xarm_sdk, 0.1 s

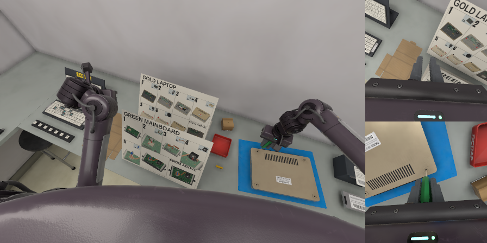R 450 -365 124, 0 1 -100, 39 92 1, 18. L 495 329 330, 56 6 -83, 10 -99 0, 14. Base. Camera 124 5 812, 52 5 -85, 9 -100 0
right.set_servo_cartesian([450.1, -365.1, 124.0, 179.7, -0.3, 157.3])
right.set_gripper_position(137)
left.set_servo_cartesian([494.6, 329.4, 329.7, -179.8, -34.3, 5.6])
left.set_gripper_position(109)
base.move(0.0, 0.0, 0.0)

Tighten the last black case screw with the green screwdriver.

right.set_servo_cartesian([450.5, -365.9, 124.9, 179.7, -0.3, 186.0])
right.set_gripper_position(1)
left.set_servo_cartesian([494.5, 329.7, 329.5, -179.7, -34.4, 5.6])
base.move(-0.1, -0.2, 0.0)
